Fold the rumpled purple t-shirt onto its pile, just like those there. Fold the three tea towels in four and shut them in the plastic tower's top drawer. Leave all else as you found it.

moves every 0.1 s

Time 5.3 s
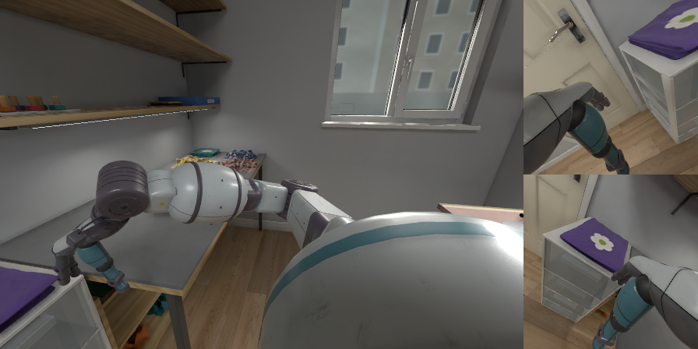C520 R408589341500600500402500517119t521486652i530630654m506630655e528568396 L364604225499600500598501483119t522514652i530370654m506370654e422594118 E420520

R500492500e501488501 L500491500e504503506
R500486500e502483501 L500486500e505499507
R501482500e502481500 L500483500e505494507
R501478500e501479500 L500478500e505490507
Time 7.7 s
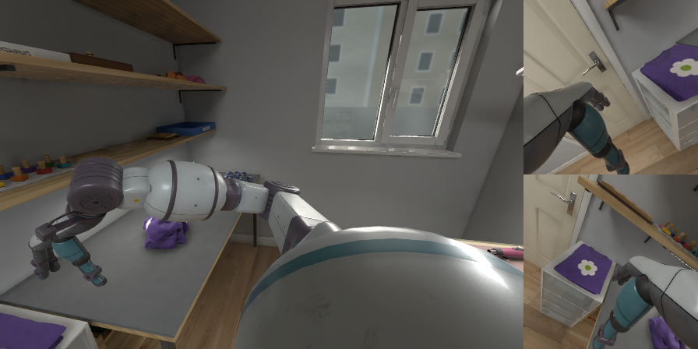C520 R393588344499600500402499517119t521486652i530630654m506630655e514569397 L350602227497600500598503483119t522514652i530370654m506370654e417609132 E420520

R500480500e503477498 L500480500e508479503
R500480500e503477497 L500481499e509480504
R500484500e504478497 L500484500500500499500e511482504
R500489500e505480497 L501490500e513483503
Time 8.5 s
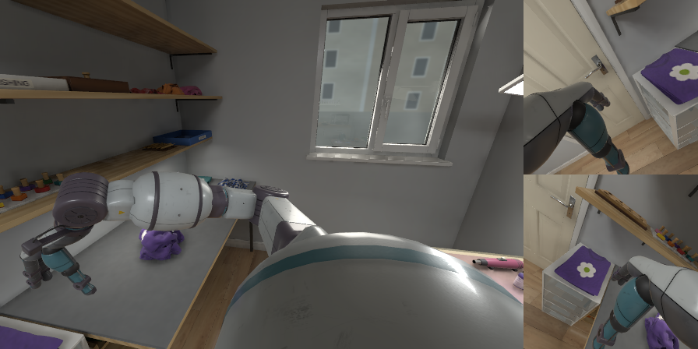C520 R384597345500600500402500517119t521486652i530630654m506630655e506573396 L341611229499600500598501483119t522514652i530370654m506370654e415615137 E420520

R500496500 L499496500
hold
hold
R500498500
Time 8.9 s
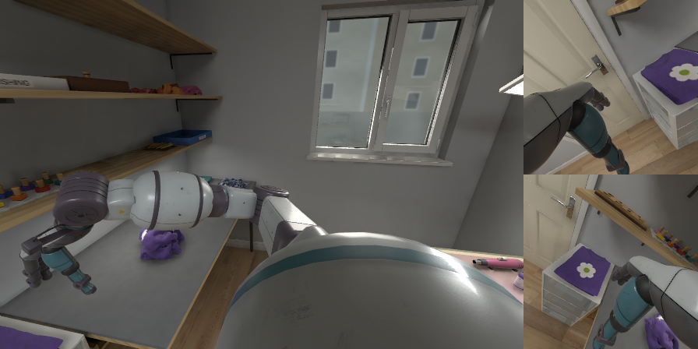C520 R384596345500600500402500517119t521486652i530630654m506630655e507573396 L341610229499600500598501483119t522514652i530370654m506370654e415615137 E420520

B500498500
B500496500
B500494500
B500493500
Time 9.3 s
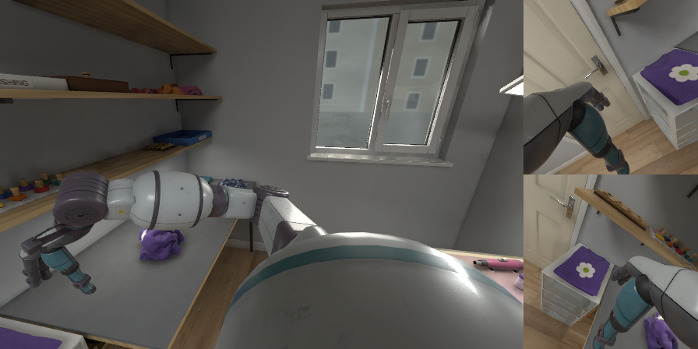C520 R384596345500600500402500517119t521486652i530630654m506630655e507573397 L341611229499600501598501483119t522514652i530370654m506370654e415615137 E420520

B500491500
B500489500
B500488500
B500487500
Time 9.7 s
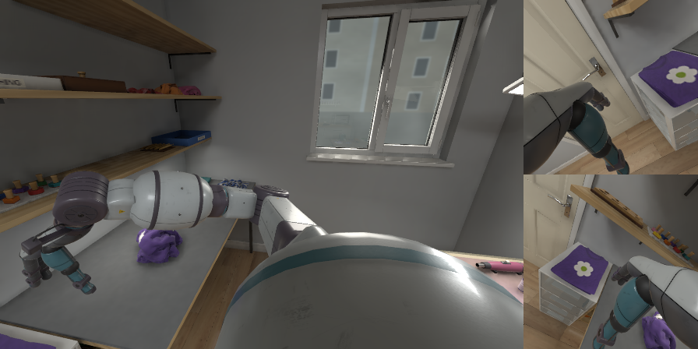C520 R384596345500600500402500517119t521486652i530630654m506630655e507573396 L341610229499600501598501483119t522514652i530370654m506370654e415615137 E420520

L500499501 B500485500
B500483500
B500481500
B500480501
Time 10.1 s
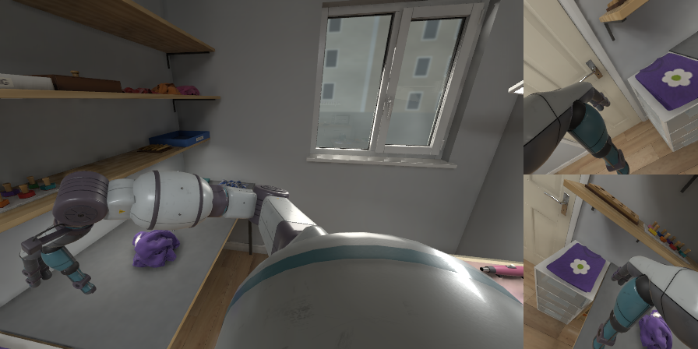C520 R384596345500600500402500517119t521486652i530630654m506630655e507573397 L341610229499600501598501483119t522514652i530370654m506370654e415615137 E420520

B500478501
B500477500
B500476500
B500474500
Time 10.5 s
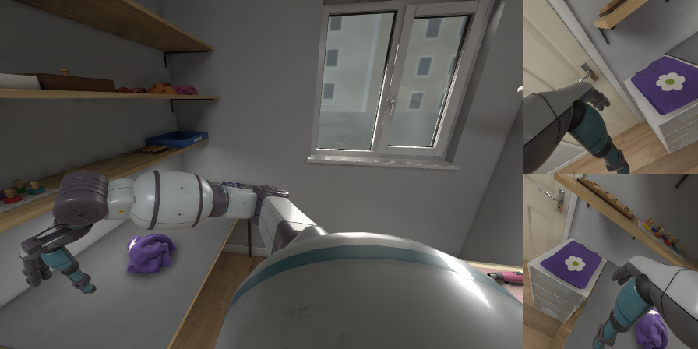C520 R384596345500600500402500517119t521486652i530630654m506630655e507573396 L341610229499600501598501483119t522514652i530370654m506370654e415615137 E420520

B500473500
B500472500
B500470500
B500469501
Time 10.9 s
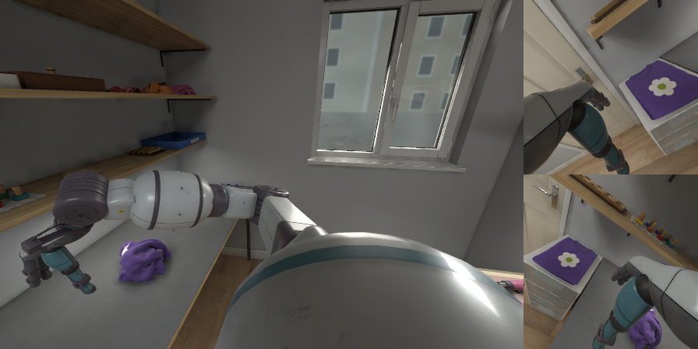C520 R384596345500600500402500517119t521486652i530630654m506630655e507573397 L341610229499600501598501483119t522514652i530370654m506370654e415615137 E420520

B500468501
B500467500
B500466500
B500465500
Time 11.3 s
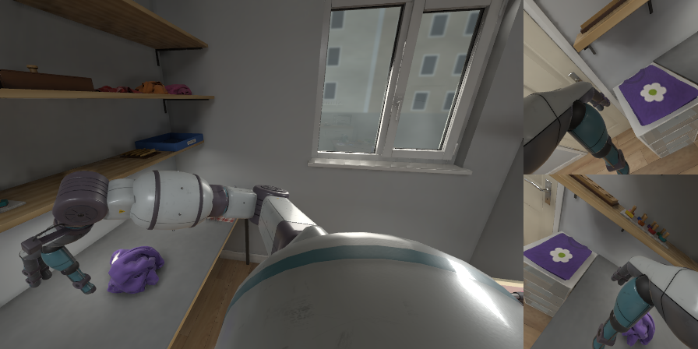C520 R384596345500600500402500517119t521486652i530630654m506630655e507573396 L341610229499600501598501483119t522514652i530370654m506370654e415615137 E420520

B500464500
B500463500
B500462501
B500462501
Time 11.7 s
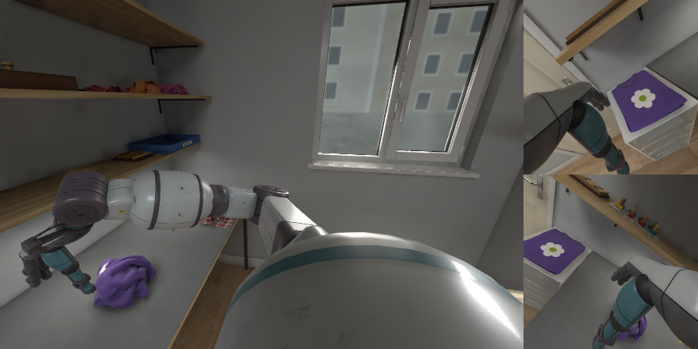C520 R384596345500600500402500517119t521486652i530630654m506630655e507573396 L341610229499600500598501483119t522514652i530370654m506370654e415615137 E420520

B500461500
B500460500
B500460500
B500460501
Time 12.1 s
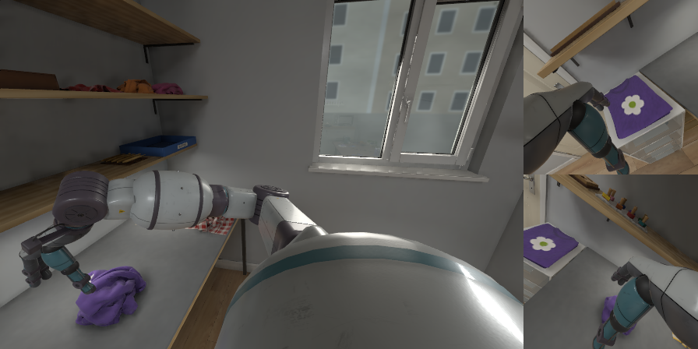C520 R384596345500600500402500517119t521486652i530630654m506630655e507573396 L341610229499600500598501483119t522514652i530370654m506370654e415615137 E420520

B500459501
B500458501
B500458500
B500458500
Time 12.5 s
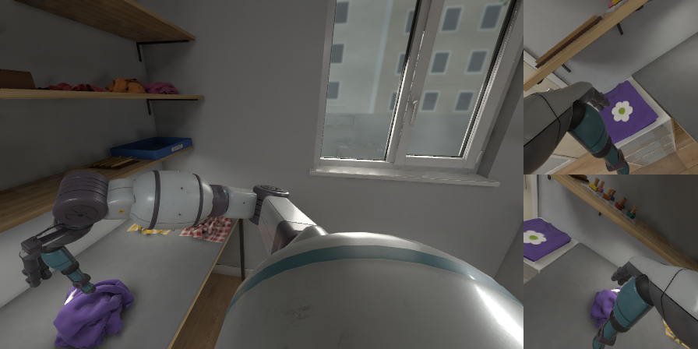C520 R384596345500600500402500517119t521486652i530630654m506630655e507573396 L341610229499600501598501483119t522514652i530370654m506370654e415615137 E420520

B500458500
B500458500
B500458500
B500458501
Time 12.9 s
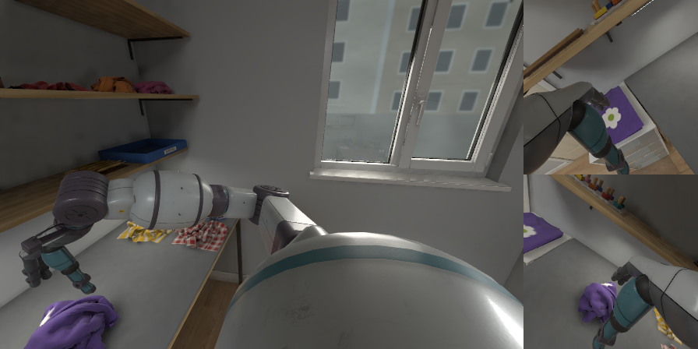C520 R384596345500600500402500517119t521486652i530630654m506630655e507573396 L341610229499600500598501483119t522514652i530370654m506370654e415615137 E420520

B500458501
B500459500
B500459500
B500459500
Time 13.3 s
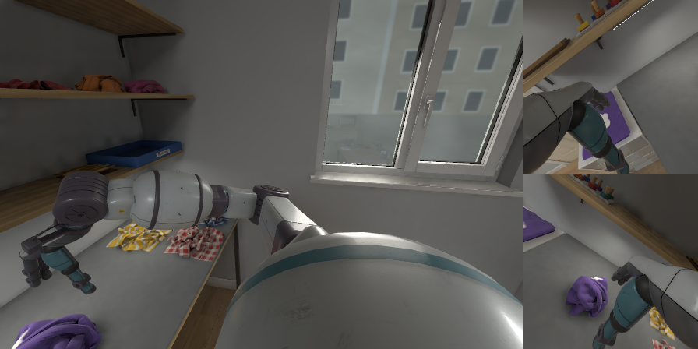C520 R384596345500600500402500517119t521486652i530630654m506630655e507572396 L341610229499600500598501483119t522514652i530370654m506370654e415615137 E420520

B500459501
B500460501
B500461500
B500461500
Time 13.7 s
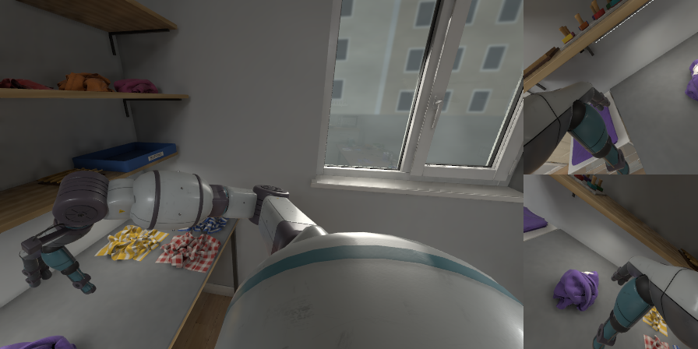C520 R384596345500600500402500517119t521486652i530630654m506630655e507572396 L341610229499600500598501483119t522514652i530370654m506370654e415615137 E420520

B500462500
B500463501
B500464500
B500464500
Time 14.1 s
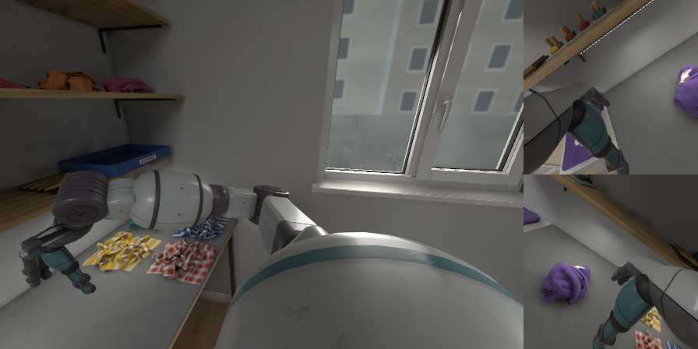C520 R384596345500600500402500517119t521486652i530630654m506630655e507572396 L341610229499600500598501483119t522514652i530370654m506370654e415615137 E420520

B500465500
B500466501
B500467501
B500468500
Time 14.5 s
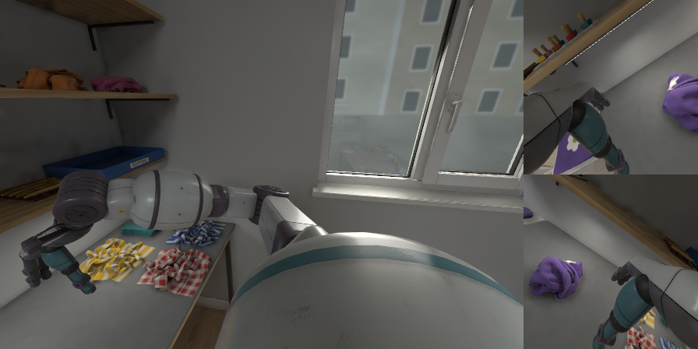C520 R384596345500600500402500517119t521486652i530630654m506630655e507572396 L341610229499600500598501483119t522514652i530370654m506370654e415615137 E420520

B500470500
B500471500
B500472500
B500473500
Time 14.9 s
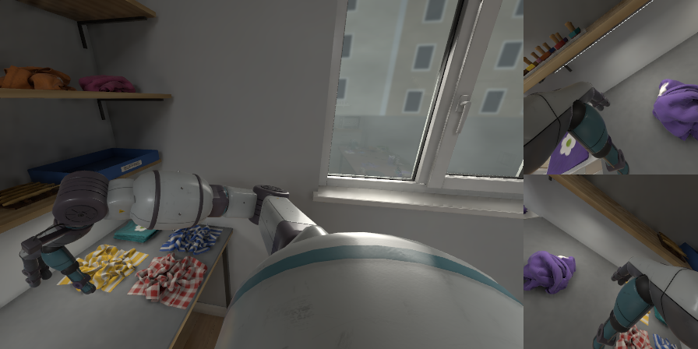C520 R384596345500600500402500517119t521486652i530630654m506630655e507572396 L341610229499600500598501483119t522514652i530370654m506370654e415615137 E420520

B501475500
B501476501
B500478501
B500479500
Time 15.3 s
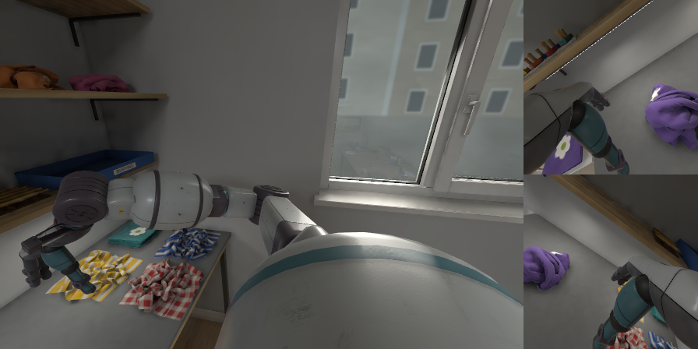C520 R384596345500600500402500517119t521486652i530630654m506630655e507572396 L341610229499600500598501483119t522514652i530370654m506370654e415615137 E420520

B500481500
B500482500
B500483500
B500485500
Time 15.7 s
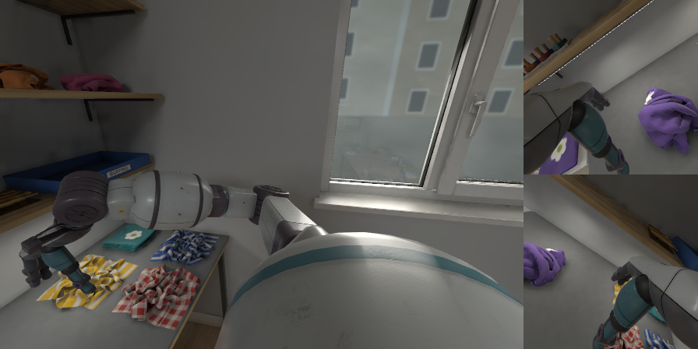C520 R384596345500600500402500517119t521486652i530630654m506630655e507573396 L341610229499600500598501483119t522514652i530370654m506370654e415615137 E420520

B500487500
B500489500
B500490500
B500492500
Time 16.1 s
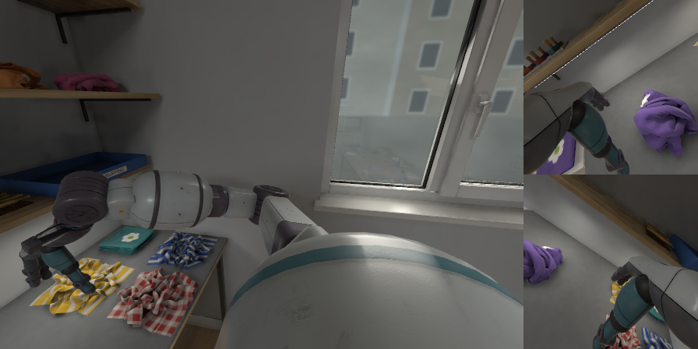C520 R384596345500600500402500517119t521486652i530630654m506630655e507572396 L341610229499600500598501483119t522514652i530370654m506370654e415615137 E420520

B500493500
B500495500
B500497500
hold
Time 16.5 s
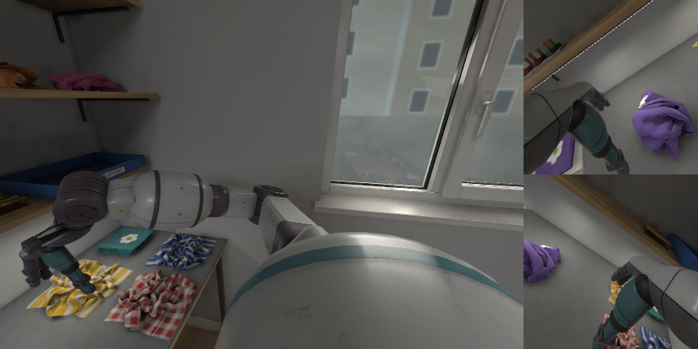C520 R384596345500600500402500517119t521486652i530630654m506630655e507572396 L341610229499600500598501483119t522514652i530370654m506370654e415615137 E420520

hold
hold
E511501
E533505
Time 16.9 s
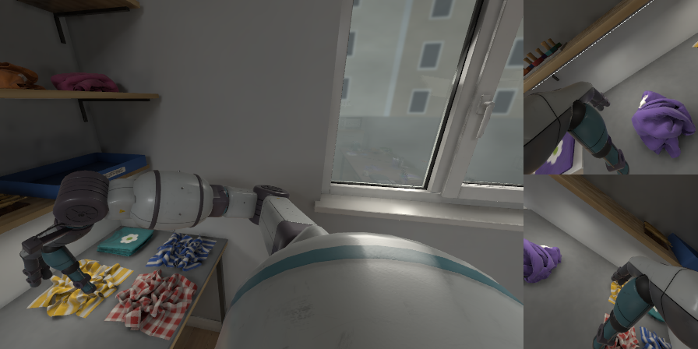C520 R385596346500600500402500518119t521486652i530630654m506630655e508572396 L341610230499600501598501482119t522514652i530370654m506370654e414615138 E421520

E564509
E596514
E624518
E645521
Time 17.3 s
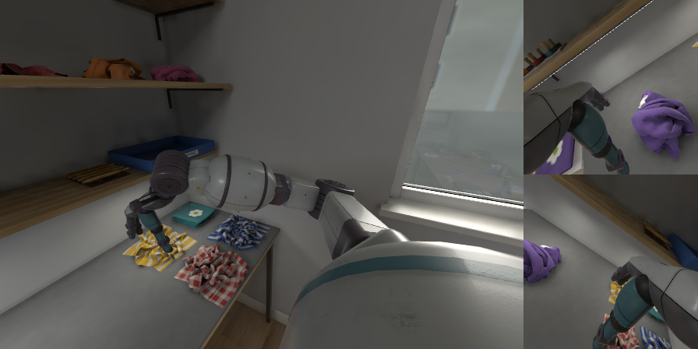C523 R431595380500600500414500550119t521486652i530630654m506630655e564572385 L350609285499600501586501450119t522514652i530370654m506370654e388614174 E441523

E656522
E657522
E647521
E628518
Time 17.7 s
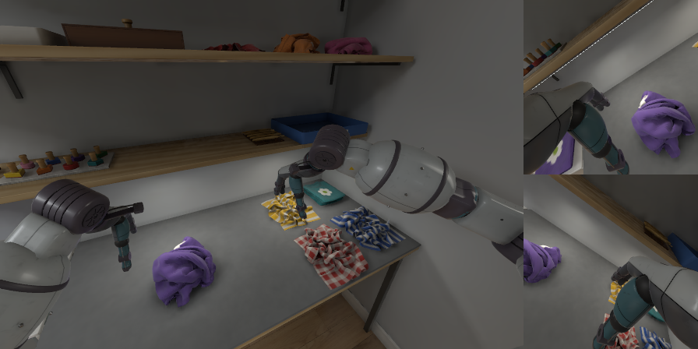C528 R537593393500600500463500593119t521486652i530630654m506630655e646570316 L416607368500600501537501407119t522514652i530370654m506370654e377612257 E478528

E601515
E568510
hold
hold
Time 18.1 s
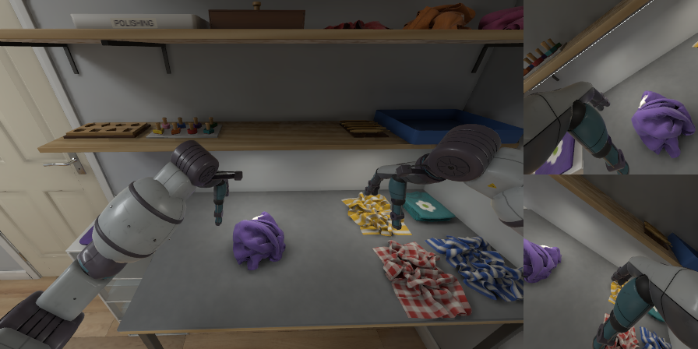C531 R592592371500600500498500600119t521486652i530630654m506630655e666569261 L469606391500600501502501400119t522514652i530370654m506370654e394611300 E499531

hold
hold
hold
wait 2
R488507503500493500500t500503501i500497501m500497500 L495502496500503500500t500497501i500503501m500504500
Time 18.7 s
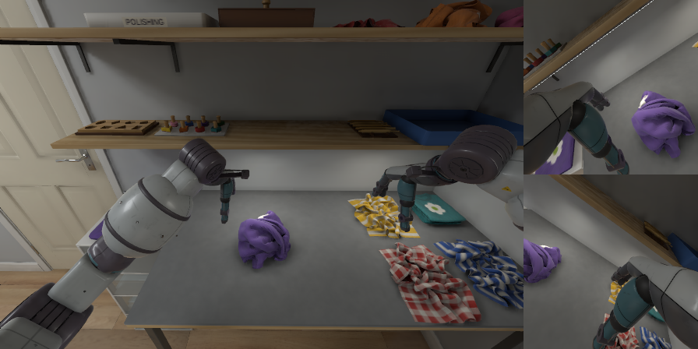C531 R594592370500600500499500600119t521486652i530630654m506630655e667569258 L472606391500600501501501400119t522514652i530370654m506370654e395611302 E500532

R475515507500486500500t500506501i500493501m500493500 L491505492500505500500t500494501i500507501m500507500
R468519509500484500500t500510501i500490501m500490500 L488506491500506500500t500491501i500510501m500510500
R469518509500484500500t500510500i500490500m500489500 L488506491500506500500t500490500i500510500m500510500
R470518508500484500500t500510500i500491500m500489500 L488505491500506500500t500490500i500509500m500510500
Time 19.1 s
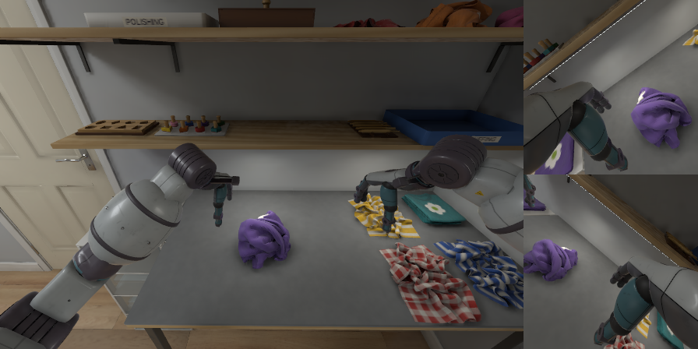C531 R583599373501600500478500597102t522497653i530618655m506620654e663575264 L468608388500600501493501400102t522504653i530382655m506380654e390612297 E500532

R470517508500484501500t500510500i500491500m500490500 L489506490499506499500t499489500i500509500m500510500
R470517508500484501500t500511500i500490500m500490500 L489505490499506499500t500489500i500510500m500511500
R470517509500484500500t500511500i500490500m500489500 L489505491500507500500t500499500i500499500m500501500
R470519508500483500500t500511500i500490500m500489500 L488506491500507500500t500490500i500505500m500503500
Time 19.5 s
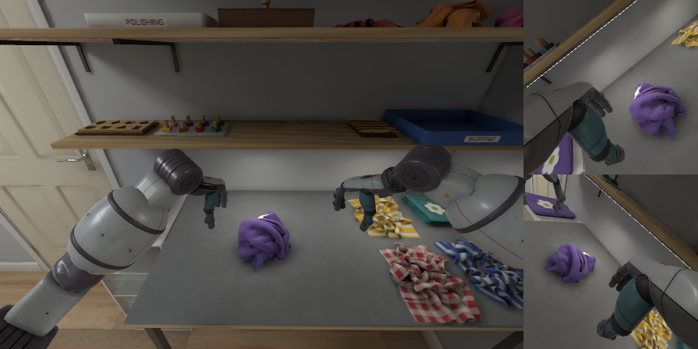C531 R570607376501600500455500589076t522510653i530606655m506606654e657582273 L463611384500600501483501401080t522492653i530391655m506392654e383612291 E500532

R471518508501484501500t500499500i500501500m500499500 L488506492500506500500t500499500i500501500
R479513506500489501500t500509500i500495500m500497500 L492504494499504500500t500496500i500503500m500505500
R488507503500493500500t500499500i500498500 L496502496499502500500t500499500i500503500m500504500
R491504503500495500500t500503500i500496500m500495500e499494506 L497501497500502499500m500503500
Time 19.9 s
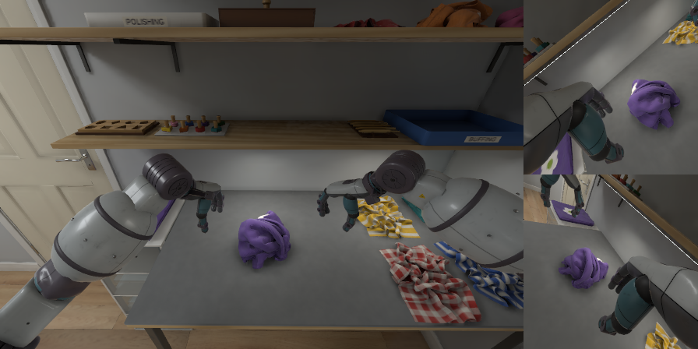C531 R561612379500600500440500580063t522517653i530600655m506601655e652587278 L460612381500600500477500403074t522489653i530394655m506395654e379612287 E500532

R491505502500496500500m500499500e506479506 L497502497t500498500i500501500m500501500
R491504502500496500500t501516498i500490499m500496499e510467507 L496501497500501500500t501484499i500508499m500506499
R491505502500495501500t500501500i500498500m500498500e510460508 L496502497500502500500t500499500i500501500m500501500
R493505502500496501500t499500500i500499500m500498500e510455508 L497501498500502500500t500504500
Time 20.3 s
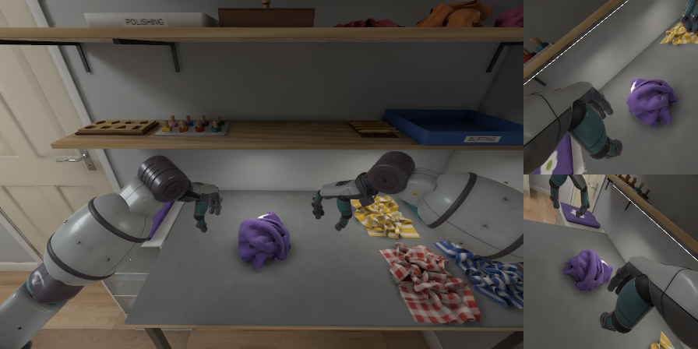C531 R556614380501600500434501575051t522524653i530594655m506597654e654575282 L458613380500600501474501403060t522479653i530400654m506399654e377612285 E500532

R492504502500496501500t499495501e507455509 L498501498t499508500
R492504501500496501500t500499500e504457509 L498502498499501500500
R494502502500497501500e502457509 L498501498500502500500
R498503501500498501500e501459507 L497501498
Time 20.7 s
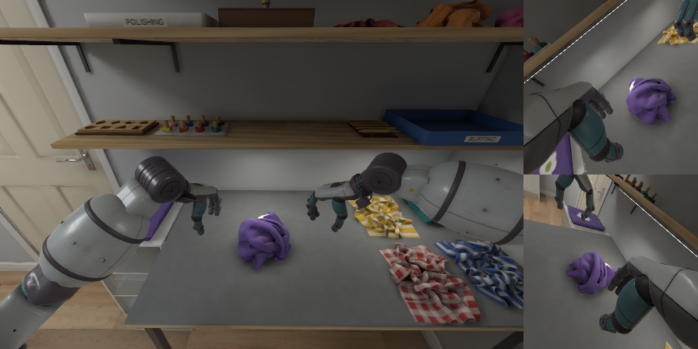C531 R553616381500600500430500572056t521520653i530596655m506596654e656556286 L457614379500600500472500404070t521487653i530397655m506397654e375612283 E500532

R498503500e499463506 L497501498500501500500
R497501500500498500500e497466507 L498500499
R498501501e496468507 L499501498500501500500
R500502501e497475505 L498502498
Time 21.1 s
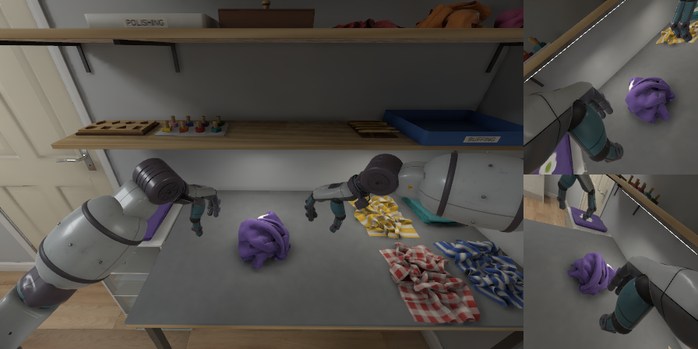C531 R552617381500600500428500570056t521520653i530596655m506596654e655542289 L456615378500600500471500404070t521487653i530397655m506397654e374612282 E500532

Re499486502 L498500499500501500500
R501500500 L498501498500502500500
L499500498
L499499499
